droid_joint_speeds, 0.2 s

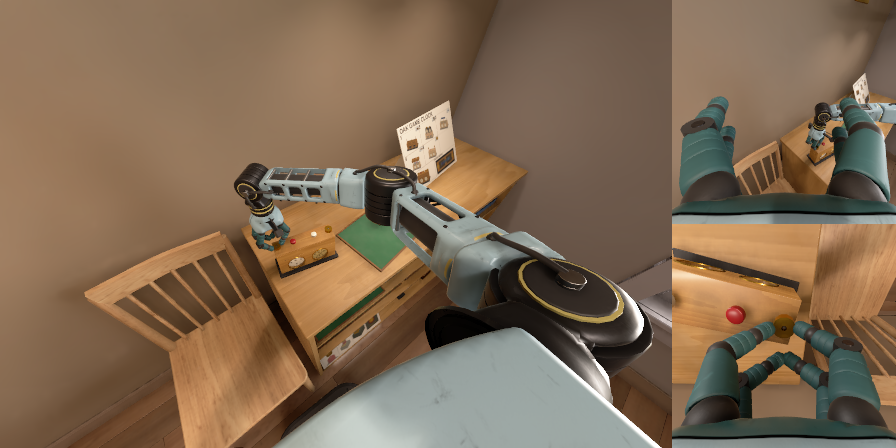R joints 74 20 -85 64 -103 83 129, 568 -111 130, 1 1 -100, -8 100 1, 17, tips 19 -16 130, 19 17 131, -19 5 127, -19 -6 127. L joints 25 55 21 141 -98 66 -75, 436 198 561, 79 -60 -14, -61 -79 -1, 112, tips 19 66 131, 19 -66 131, -19 -66 131, -19 66 131. Torso joints 774. Base. Head -33 48. Camera 121 -42 672, 55 -37 -75, -55 -83 0

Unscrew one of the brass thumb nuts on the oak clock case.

[0.04, -0.05, -0.09, 0.04, 0.07, -0.04, -1.87, 0.98, 0.000, -0.021, 0.009, 0.000, 0.026, 0.016, 0.000, 0.026, 0.015, 0.000, -0.027, 0.014, 0.01, 0.00, -0.01, 0.00, 0.00, 0.00, 0.00, 0.00, 0.000, 0.000, 0.000, 0.000, 0.000, 0.000, 0.000, 0.000, 0.000, 0.000, 0.000, 0.000, 0.000, 0.000, 0.000, 0.00, 0.00, 0.00]
